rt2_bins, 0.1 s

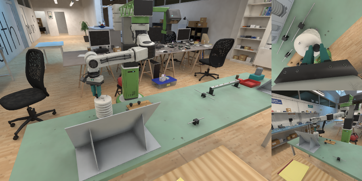R 697 -391 195, -1 0 -100, -50 -86 0, 23. Base. Camera 1511 -353 616, -86 23 -45, 26 97 0

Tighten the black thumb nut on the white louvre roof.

0 128 128 128 129 129 86 254 128 128 128
